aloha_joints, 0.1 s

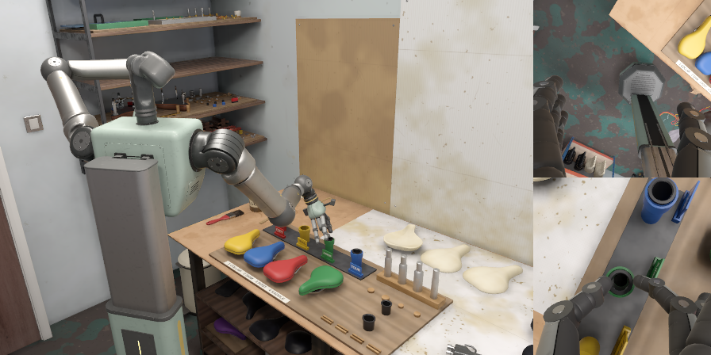R joints 27 23 -24 65 41 -95 152, 580 -465 121, -5 -47 -88, -100 6 3, 24, tips 0 -21 146, 23 103 129, 0 21 147, -23 96 135. L joints 149 44 -128 116 -79 38 -118, 452 263 537, 0 0 -100, 0 -100 0, 126, tips 0 76 145, 23 -74 147, 0 -74 147, -23 -74 147. Torso joints 870. Base. Camera -1139 -769 1059, 88 29 -36, 29 -95 -5
[2.600, 0.760, -2.238, 2.031, -1.384, 0.669, -2.055, 1.00, 0.000, 0.076, 0.145, 0.023, -0.074, 0.147, 0.000, -0.074, 0.147, -0.023, -0.074, 0.147, 0.478, 0.393, -0.413, 1.142, 0.720, -1.652, 2.656, 0.19, 0.000, -0.021, 0.146, 0.023, 0.103, 0.129, 0.000, 0.021, 0.147, -0.023, 0.096, 0.135, 0.870, 0.000, 0.000, 0.000]

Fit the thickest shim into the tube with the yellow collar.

[2.602, 0.761, -2.237, 2.035, -1.385, 0.669, -2.052, 1.00, 0.000, 0.076, 0.145, 0.023, -0.074, 0.147, 0.000, -0.074, 0.147, -0.023, -0.074, 0.147, 0.360, 0.477, -0.373, 1.327, 0.767, -1.725, 2.606, 0.34, 0.000, -0.032, 0.145, 0.023, 0.103, 0.129, 0.000, 0.031, 0.147, -0.023, 0.100, 0.131, 0.870, 0.000, 0.000, 0.000]
